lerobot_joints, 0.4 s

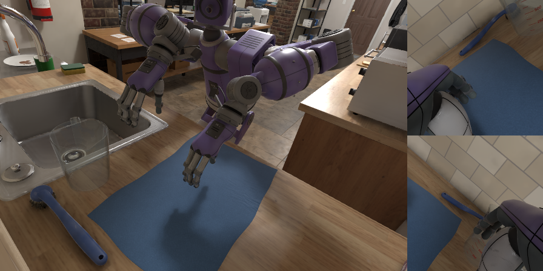R joints 139 -6 -88 71 -112 79 -111, 577 178 157, 9 2 -100, 98 19 9, 86, tips 15 -4 125, 21 97 126, 4 97 126, -13 98 121. L joints 4 119 17 110 83 -39 46, 537 344 60, 1 -1 -100, -100 -2 -1, 86, tips 15 4 125, 21 -97 125, 4 -97 125, -12 -98 122. Torso joints 360. Camera 912 606 472, -67 -48 -56, -64 76 11
{"right_j1.pos": 138.8, "right_j2.pos": -5.7, "right_j3.pos": -88.5, "right_j4.pos": 70.6, "right_j5.pos": -112.2, "right_j6.pos": 78.7, "right_j7.pos": -111.3, "right_grip.pos": 90, "right_thumb_x.pos": 14.6, "right_thumb_y.pos": -4.1, "right_thumb_z.pos": 124.8, "right_index_x.pos": 21.2, "right_index_y.pos": 97.0, "right_index_z.pos": 125.8, "right_middle_x.pos": 4.2, "right_middle_y.pos": 97.0, "right_middle_z.pos": 125.5, "right_ring_x.pos": -13.0, "right_ring_y.pos": 97.6, "right_ring_z.pos": 121.3, "left_j1.pos": 4.5, "left_j2.pos": 119.0, "left_j3.pos": 17.0, "left_j4.pos": 110.4, "left_j5.pos": 83.4, "left_j6.pos": -39.2, "left_j7.pos": 45.8, "left_grip.pos": 89, "left_thumb_x.pos": 15.5, "left_thumb_y.pos": 3.8, "left_thumb_z.pos": 124.7, "left_index_x.pos": 20.9, "left_index_y.pos": -96.8, "left_index_z.pos": 125.4, "left_middle_x.pos": 4.0, "left_middle_y.pos": -97.3, "left_middle_z.pos": 125.3, "left_ring_x.pos": -12.4, "left_ring_y.pos": -97.9, "left_ring_z.pos": 121.5, "t1.pos": 360.5}

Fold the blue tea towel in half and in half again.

{"right_j1.pos": 133.8, "right_j2.pos": -15.8, "right_j3.pos": -91.7, "right_j4.pos": 61.3, "right_j5.pos": -113.3, "right_j6.pos": 77.6, "right_j7.pos": -107.8, "right_grip.pos": 90, "right_thumb_x.pos": 14.7, "right_thumb_y.pos": -4.0, "right_thumb_z.pos": 124.8, "right_index_x.pos": 21.2, "right_index_y.pos": 97.2, "right_index_z.pos": 125.8, "right_middle_x.pos": 4.2, "right_middle_y.pos": 97.2, "right_middle_z.pos": 125.5, "right_ring_x.pos": -12.9, "right_ring_y.pos": 97.8, "right_ring_z.pos": 121.3, "left_j1.pos": 8.5, "left_j2.pos": 110.7, "left_j3.pos": 14.3, "left_j4.pos": 98.0, "left_j5.pos": 93.4, "left_j6.pos": -42.8, "left_j7.pos": 24.1, "left_grip.pos": 89, "left_thumb_x.pos": 15.7, "left_thumb_y.pos": 3.9, "left_thumb_z.pos": 124.8, "left_index_x.pos": 21.0, "left_index_y.pos": -96.8, "left_index_z.pos": 125.4, "left_middle_x.pos": 3.9, "left_middle_y.pos": -97.6, "left_middle_z.pos": 125.3, "left_ring_x.pos": -12.4, "left_ring_y.pos": -97.8, "left_ring_z.pos": 121.6, "t1.pos": 360.5}
